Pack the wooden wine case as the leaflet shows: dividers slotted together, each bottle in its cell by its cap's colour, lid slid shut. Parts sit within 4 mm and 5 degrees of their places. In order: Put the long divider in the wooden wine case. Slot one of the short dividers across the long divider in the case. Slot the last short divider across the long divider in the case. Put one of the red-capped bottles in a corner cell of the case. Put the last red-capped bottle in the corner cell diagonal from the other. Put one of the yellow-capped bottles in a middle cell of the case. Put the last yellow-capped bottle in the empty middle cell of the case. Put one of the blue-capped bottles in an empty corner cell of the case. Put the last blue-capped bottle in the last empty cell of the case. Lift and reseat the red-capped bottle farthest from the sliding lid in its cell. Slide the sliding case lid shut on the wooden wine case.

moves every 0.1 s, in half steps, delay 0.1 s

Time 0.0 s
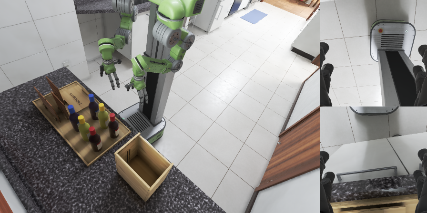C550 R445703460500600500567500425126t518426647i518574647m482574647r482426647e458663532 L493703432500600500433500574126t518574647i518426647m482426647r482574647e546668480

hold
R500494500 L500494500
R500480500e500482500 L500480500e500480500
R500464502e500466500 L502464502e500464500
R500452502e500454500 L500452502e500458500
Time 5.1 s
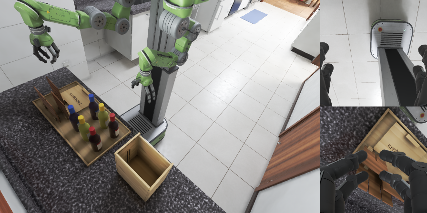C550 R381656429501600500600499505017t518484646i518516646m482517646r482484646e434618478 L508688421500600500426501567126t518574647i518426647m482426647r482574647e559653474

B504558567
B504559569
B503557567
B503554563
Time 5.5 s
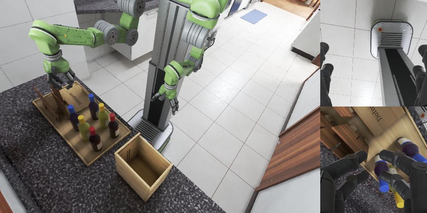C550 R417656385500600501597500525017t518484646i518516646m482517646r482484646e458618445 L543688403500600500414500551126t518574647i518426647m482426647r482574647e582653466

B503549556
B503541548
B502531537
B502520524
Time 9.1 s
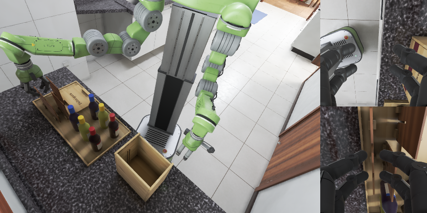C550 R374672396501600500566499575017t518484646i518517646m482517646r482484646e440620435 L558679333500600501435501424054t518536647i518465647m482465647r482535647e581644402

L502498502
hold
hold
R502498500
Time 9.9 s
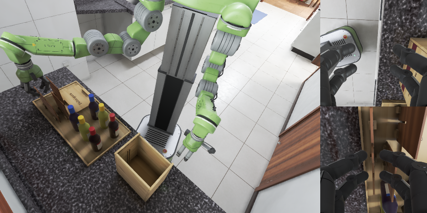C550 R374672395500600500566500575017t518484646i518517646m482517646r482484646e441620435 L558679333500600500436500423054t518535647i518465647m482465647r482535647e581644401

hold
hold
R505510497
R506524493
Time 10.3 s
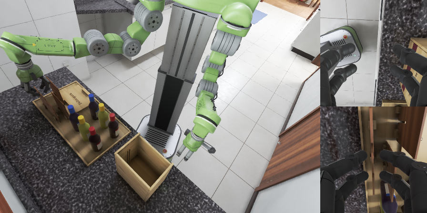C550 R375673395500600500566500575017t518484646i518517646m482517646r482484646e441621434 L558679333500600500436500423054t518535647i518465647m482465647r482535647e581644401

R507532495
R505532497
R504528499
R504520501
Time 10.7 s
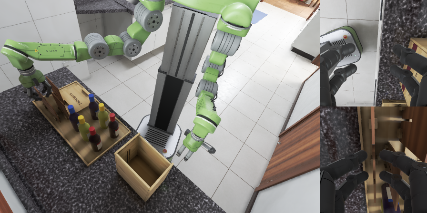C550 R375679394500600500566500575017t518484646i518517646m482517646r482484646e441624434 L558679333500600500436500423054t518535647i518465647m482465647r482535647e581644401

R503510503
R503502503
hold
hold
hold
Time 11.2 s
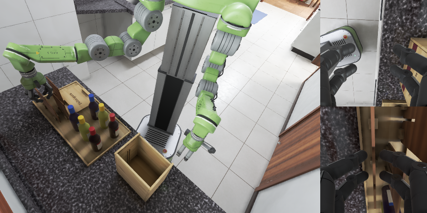C550 R375682394500600500566500575017t518484646i518517646m482517646r482484646e441626434 L558679333500600500436500423054t518535647i518465647m482465647r482535647e581644401

hold
R504496501
R506496501
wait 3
Rt500505500i500496500m500496500r500504500
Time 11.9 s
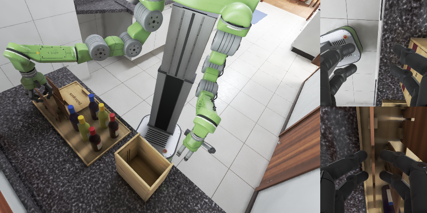C550 R376681394500600500566500575017t518484646i518517646m482517646r482484646e441626434 L558679333500600500436500423054t518535647i518465647m482465647r482535647e581644401

hold
Rt500505500i500496500m500496500r500505500
Rt500505500i500496500m500496500r500505500
Rt500504500i500496500m500496500r500505500
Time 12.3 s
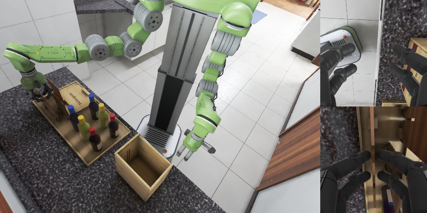C550 R375682394500600500566500575006t518490646i518512646m482512646r482489647e441626434 L558679333500600500436500423054t518535647i518465647m482465647r482535647e581644401

Rt500505500i500496500m500495500r500505500
Rt500504500i500495500m500495500r500505500
Rt500501500i500499500m500499500r500501500
Rt500509495i500486493m500486493r500513493
Rt500518490i500474485m500474485r500525485
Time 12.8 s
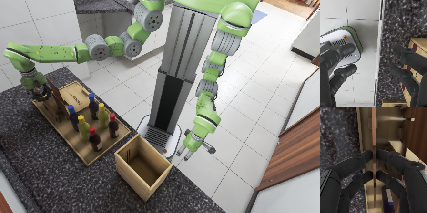C550 R376681394500600500566500575002t518493647i518510647m482510647r482492647e441626434 L558679333500600500436500423054t518535647i518465647m482465647r482535647e581644401

Rt500524485i500467478m500467478r500532478
Ri500468479m500468479r500531479
R504484501t500522486r500530480 L506496499500494500500
R504460501 L510490494502486502500
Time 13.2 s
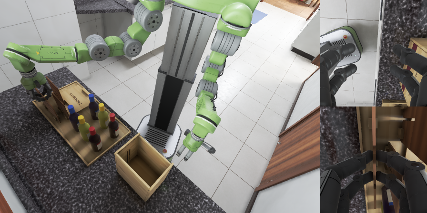C550 R375681394500600500566500575000t518495646i518508646m482508646r482494645e441625434 L558679333500600500437500422054t518535647i518465647m482465647r482535647e581644401

R507436495500498500500 L513482489505478505500
R516418483 L515480487506472508500
R531414464500498500500 L518478484505468507500
R545424445500498500500 L520476482506466508500
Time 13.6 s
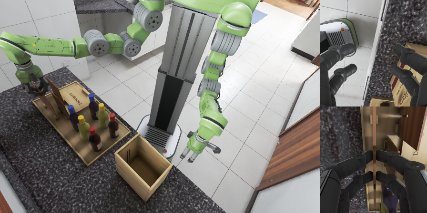C550 R378665390500600500565500576000t518495646i518508646m482508645r482494645e442617432 L561675330495600504454501411054t518535647i518465647m482465647r482535647e582639398

R556436433500496500500e517470461 L520474482506464510500
R558438427 L520478484506462510500
R560440427500498500500 L518478484504464509500
R561442430500496498500 L518478484504464509500
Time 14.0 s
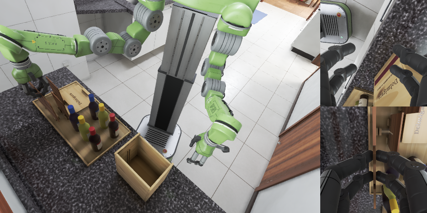C550 R388654376499600500563500577000t518495646i518508646m482508645r482494645e445612426 L564671326488599506476503403054t518535647i518465647m482465647r482535647e584635395

R563444430500496498500 L520480486506464510500
R567446431498496500500e520468455 L520480486504464509500
R571448432498496500500e524474456 L520480484504464509500
R573452432500496500500e512486474 L520480484504464511500e513490487
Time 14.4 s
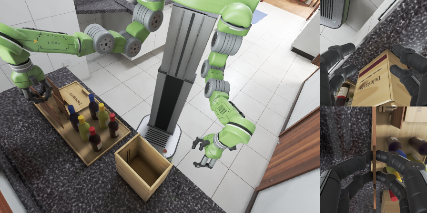C550 R403641359500600500561500579000t518495646i518508646m482508645r482494645e452602415 L567666322479598505506506400054t518535647i518465647m482465647r482535647e588632391

R576456435500496500500e530466458 L520482486504462511500e514490491
R582462439500496500500 L520484486504462509500
R585462441 L520482486502464509500
R587468444500496500500 L520484486502464511500
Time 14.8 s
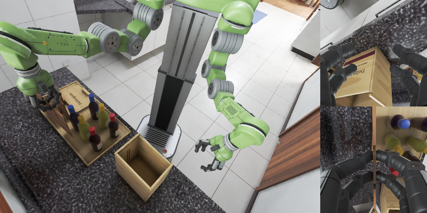C550 R420633345500600500559500581000t518495646i518508646m482508645r482494645e460595407 L571662318471596500533510406054t518535647i518465647m482465647r482535647e591631390

R589468444 L517484487502464511500
R592472449498496498500 L519486488502464511500
R595472454498496498500 L520486486500464510500
R596474458498496500500 L520486486500464510500
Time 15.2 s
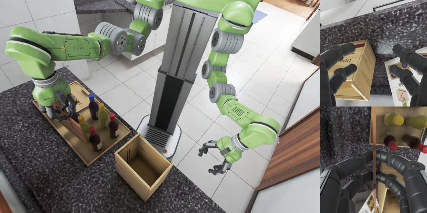C550 R440627333500600500556500583000t518495646i518508646m482508645r482494645e469590400 L575660314465593493556515418054t518535647i518465647m482465647r482535647e594635388

R599478461500496500500 L517486487502464511500
R600484465500496500500 L517486487500464510500
R604488468498496500500 L517488489500466510500
R605492472498496500500 L516490491500468510500
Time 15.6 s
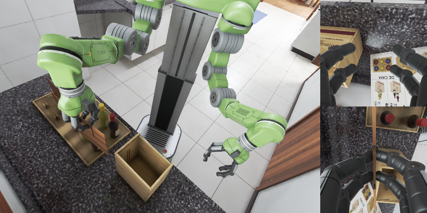C550 R462623324500600500554500584000t518495646i518508646m482508645r482494645e480587395 L579657310461590483574520436054t518535647i518465647m482465647r482535647e597641387

R603496478500496498500 L512490492498474508500
R604500483500496498500 L510492494499480506500
R606506485498496500500 L507496497499486504500
R605508487498496500500
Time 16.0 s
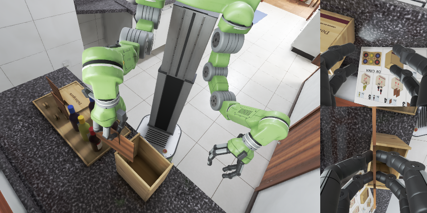C550 R485624318500600500551500586000t518495646i518508646m482508645r482494645e491588391 L581656308460588476582524448054t518535647i518465647m482465647r482535647e598645386

R601510488500496498500
R596510491500496498500 L497496503500500500500
R581508496
R558506499498498500500
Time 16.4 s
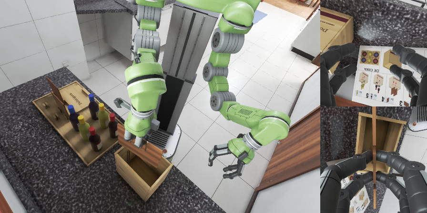C550 R503626316500600501549499587000t518495646i518508646m482508645r482494645e500589389 L581656308460588476583524449054t518535647i518465647m482465647r482535647e598645386

R533504501
hold
hold
hold
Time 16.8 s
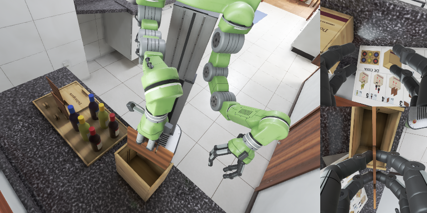C550 R510627315500600500548500587000t518495646i518508646m482508645r482494645e504591388 L581656308460588476582524449054t518535647i518465647m482465647r482535647e598645386

hold
hold
L501498504
R498498510 L499496506
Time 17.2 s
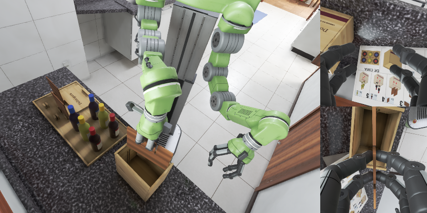C550 R510627315500600500548500587000t518495646i518508646m482508645r482494645e504591388 L581656308460588476582524449054t518535647i518465647m482465647r482535647e598645386

R495498511
hold
hold
Ri500468479r500530481
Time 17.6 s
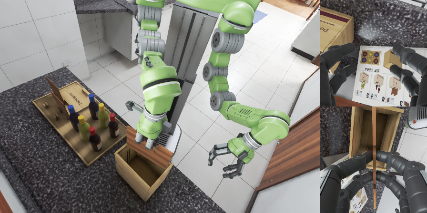C550 R509627315500600500549500587000t518495646i518508646m482508645r482494645e504591388 L581656308460588476582524449054t518535647i518465647m482465647r482535647e598645386

L499498504
R497510503500498500500
R494532501502498500500
R492546500502502500500e495524495
R495546503500510500500e496524501
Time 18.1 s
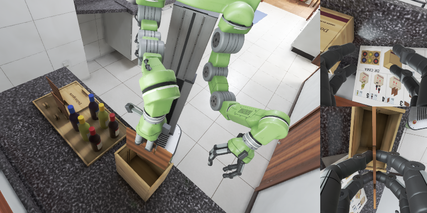C550 R509632315500600501548499588000t518495646i518508646m482508645r482494645e504594388 L581656308460588476582524449054t518535647i518465647m482465647r482535647e598645387

R497540505500516500500e498524502
R498532508500518500500e498520502
R499524506498518500500e498516502
R499524506498518500500e498520502
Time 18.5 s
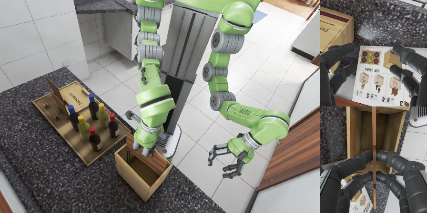C550 R508639314500600501556499583000t518495646i518508646m482508645r482494645e504598388 L581656308460588476582524449054t518535647i518465647m482465647r482535647e598645386

R499524506500514500500e498526498 Le499498496
R499526506500508500500
R499530506
R499542506
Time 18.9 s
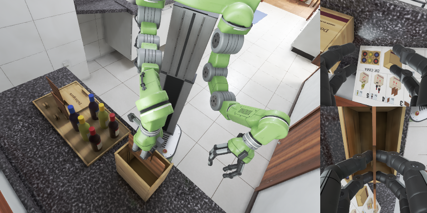C550 R508645314500600501564499576000t518495646i518508646m482508645r482494645e504605389 L581656308460588476582524449054t518535647i518465647m482465647r482535647e598645386

R499560506
R499578506
R499592506
R499598506
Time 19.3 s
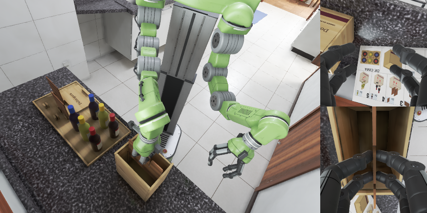C550 R508660315500600501564499577000t518495646i518508646m482508645r482494645e504617390 L581656308460588476582524449054t518535647i518465647m482465647r482535647e598645387

R499590506
R499574504
R499556506
R499536506
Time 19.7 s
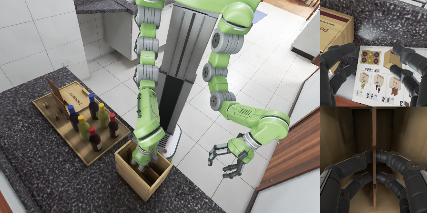C550 R508679315500600501564499577000t518495646i518508646m482508645r482494645e503625391 L581656308460588476582524449054t518535647i518465647m482465647r482535647e598645387

R499520506
hold
hold
hold
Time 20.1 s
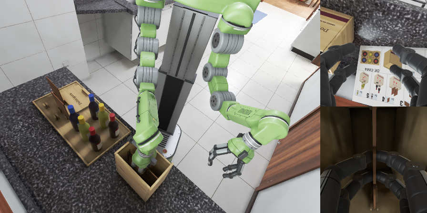C550 R508682315500600501564499577000t518495646i518508645m482508645r482494645e503626392 L581656309460588476582524449054t518535647i518465647m482465647r482535647e598645387

Rt500517490i500474485m500476486r500523487
R499498504t500506497i500491496m500491496r500508496
R499496504t500499500i500501500m500501500r500499500
R499492506t500499500i500501500m500501500
R499478506t500499500i500501500m500501500r500499500
R499456504t500499500i500502500m500502500r500499500
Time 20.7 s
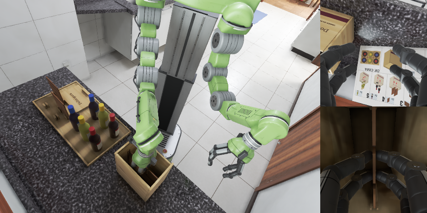C550 R508682315500600501564499577002t518492646i518510646m482509646r482492646e503626392 L581656308460588476582524449054t518535647i518465647m482465647r482535647e598645386

R499428504t500494500i500505500m500505500r500495500
R499408506t500494500i500505500m500506500r500494500
R499404506t500495500i500503500m500504500
R499412506
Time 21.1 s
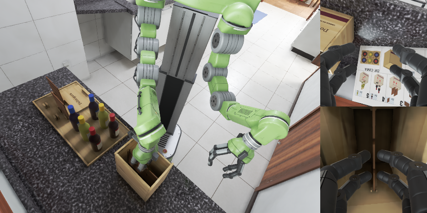C550 R508669315500600500564500577011t518487646i518514646m482514646r482488646e504621391 L581656308460588476582524449054t518535647i518465647m482465647r482535647e598645387

R497434505
R497456503t500499500
R497478503
Rm500500501
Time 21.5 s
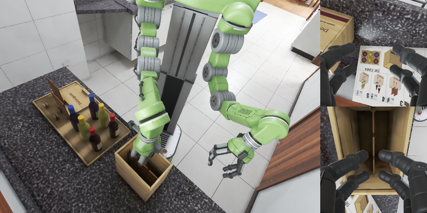C550 R508653314500600501564499577014t518485646i518515646m482515646r482485646e504610389 L581656308460588476582524449054t518535647i518465647m482465647r482535647e598645386

hold
hold
hold
B505497500
R499498506 B511494500
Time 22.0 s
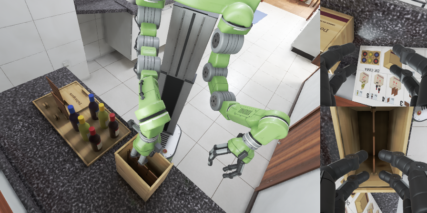C550 R508653314500600501564499577015t518485646i518515646m482516647r482485646e503610389 L581656308460588476582524449054t518535647i518465647m482465647r482535647e597645386

B514493500
B509495500
hold
hold
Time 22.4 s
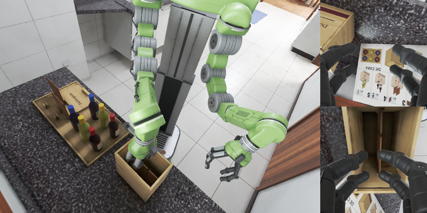C550 R503654310501600501564499577015t518484646i518515646m482515647r482485646e499610386 L576656304460588476583524449054t518535647i518465647m482465647r482535647e594645383

hold
hold
hold
hold
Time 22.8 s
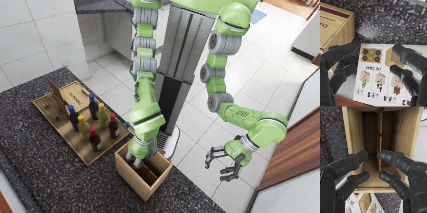C550 R506653312500600500564500577015t518484646i518515646m482515647r482485646e500610386 L578655306459588475582524449054t518535647i518465647m482465647r482535647e595645383

hold
hold
hold
R480494516t500499501i500501501m500501500r500498501
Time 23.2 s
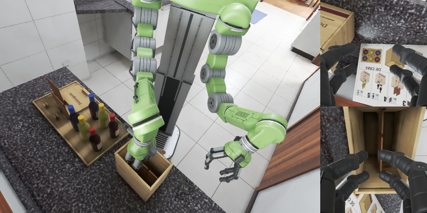C550 R504654311500600501564499577015t518484646i518515646m482515647r482485646e500610386 L577656305460588476582524449054t518535647i518465647m482465647r482535647e594645383

R454494522 L503496507
R424494526t500499500i500501500r500499500
R406494528 L495498503
R394496531
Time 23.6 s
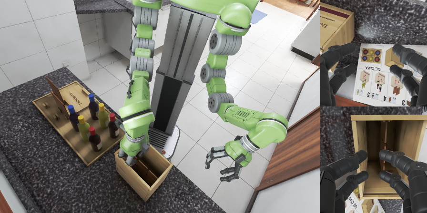C550 R496653314500600500564500577017t518484647i518516647m482516647r482484647e495612388 L578655305459588476582524449054t518535647i518465647m482465647r482535647e594645383

R394498535
R399498539
R402496543
R402498545
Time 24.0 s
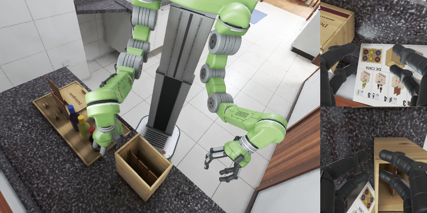C550 R471652321501600501564499577017t518483646i518516646m482516647r482484646e482614395 L577656305460588476582524449054t518535647i518465647m482465647r482535647e594645383

R403502548
R404506552500502500500
R405508556
R409510559
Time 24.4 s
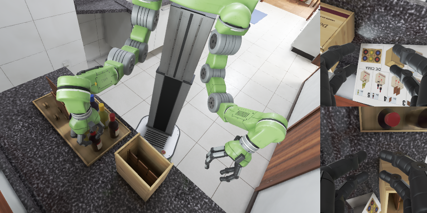C550 R450653331501600500565499576017t518483646i518516646m482516647r482484646e472615402 L577656305460588476582524449054t518535647i518465647m482465647r482535647e594645383

R412512562
R415514567
R419514570
R422516573
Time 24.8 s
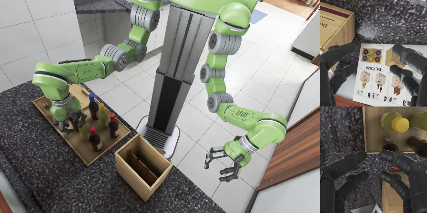C550 R433656342501600500565499576017t518483646i518516646m482516647r482484646e466617408 L577656305460588476582524449054t518535647i518465647m482465647r482535647e594645383

R426518575
R429520578
R432522583502502502500
R438526584
